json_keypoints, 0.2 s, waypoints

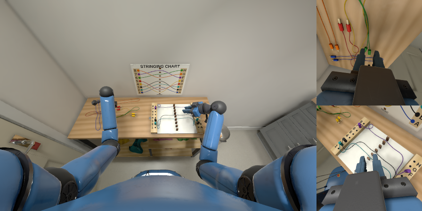R 528 -197 987, 44 56 -71, 79 -62 0, 21. L 563 350 928, 7 22 -97, -99 -9 -9, 24. Base. Camera 105 0 1597, 60 -1 -80, -1 -100 0
{"right": {"points": [475.5, -264.0, 1071.7, 511.9, -184.8, 986.8, 543.8, -209.9, 986.7]}, "left": {"points": [554.6, 324.3, 1044.8, 541.2, 348.6, 926.0, 584.6, 352.3, 929.9]}, "base": [0.0, 0.0, 0.000]}

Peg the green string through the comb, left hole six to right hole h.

{"right": {"points": [475.5, -264.6, 1071.4, 511.9, -185.3, 986.5, 543.7, -210.3, 986.5]}, "left": {"points": [557.0, 341.4, 1034.2, 532.8, 384.9, 922.9, 576.4, 388.3, 923.3]}, "base": [0.1, -0.1, 0.000]}
